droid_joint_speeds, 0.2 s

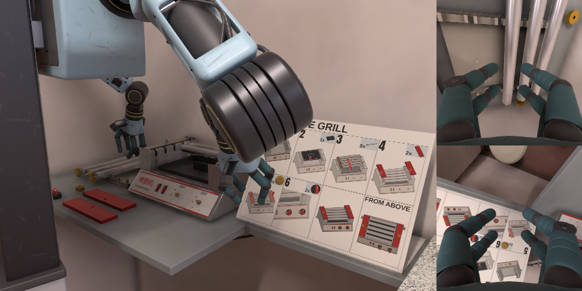R joints -3 57 -50 137 9 -68 -55, 323 -157 142, 44 14 -89, -53 84 -13, 36, tips 19 -26 131, 19 26 131, -19 26 131, -19 -26 131. L joints 31 83 -73 103 53 -64 -37, 315 501 96, -6 33 -94, -29 90 33, 29, tips 19 23 131, 19 -22 131, -19 -22 131, -19 23 131. Torso joints 903. Base. Camera -187 -763 445, 56 79 -24, 82 -58 -1

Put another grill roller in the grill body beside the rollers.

[0.00, 0.00, 0.00, 0.00, 0.00, 0.00, 0.00, 0.68, 0.000, 0.000, 0.000, 0.000, 0.000, 0.000, 0.000, 0.000, 0.000, 0.000, 0.000, 0.000, -0.01, -0.05, 0.00, -0.08, 0.04, -0.01, -0.12, 0.74, 0.000, 0.000, 0.000, 0.000, 0.000, 0.000, 0.000, 0.000, 0.000, 0.000, 0.000, 0.000, 0.000, 0.000, 0.000, 0.00]
